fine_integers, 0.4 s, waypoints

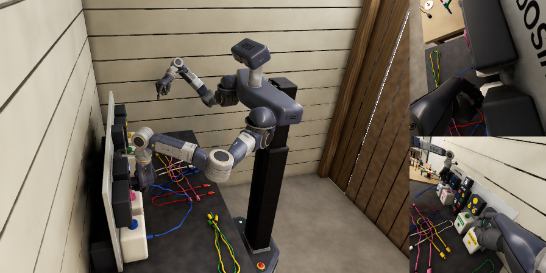R 402 -426 335, 12 32 -94, 76 58 30, 0, tips 33 78 94, 29 110 121, 6 41 64, -10 38 59, -22 37 54. L 598 225 234, 29 -53 -80, 28 -75 60, 0, tips 2 -44 121, 25 -58 127, 6 -60 127, -10 -42 60, -22 -40 54. Base. Camera 567 1184 1014, -22 -83 -51, -97 24 2
40182,-42629,33501,-13265,-27628,-5441,0,3265,7834,9433,2911,10972,12138,569,4061,6370,-977,3788,5870,-2209,3727,5428,59840,22535,23357,24681,4871,2563,0,212,-4423,12096,2498,-5817,12663,618,-5980,12681,-967,-4174,5996,-2174,-4015,5432,0,0,0

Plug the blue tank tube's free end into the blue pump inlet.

40811,-42761,33230,-13257,-27586,-5418,0,3255,7864,9487,2905,10969,12140,572,4063,6361,-979,3794,5867,-2195,3729,5418,58619,22507,22995,24539,4749,2764,0,1695,-6363,11326,2098,-4217,12063,518,-4180,11881,-965,-4190,5861,-2077,-4113,5311,99,-14,-16
